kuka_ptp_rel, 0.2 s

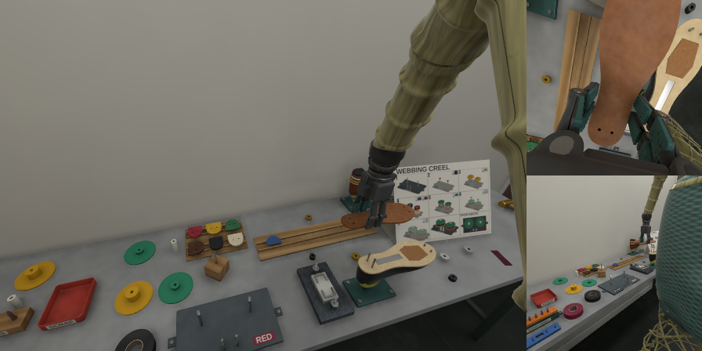R joints 144 0 -13 109 13 -36 55, 704 -335 216, 0 0 -100, -97 -25 0, 59. Torso joints 688. Base. Camera 139 -2 737, 84 -1 -54, -2 -100 0

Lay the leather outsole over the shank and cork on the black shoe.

PTP_REL {A1 0.62, A2 0.22, A3 -0.19, A4 1.16, A5 -0.11, A6 0.60, A7 -0.34}
GRIP(50.8)
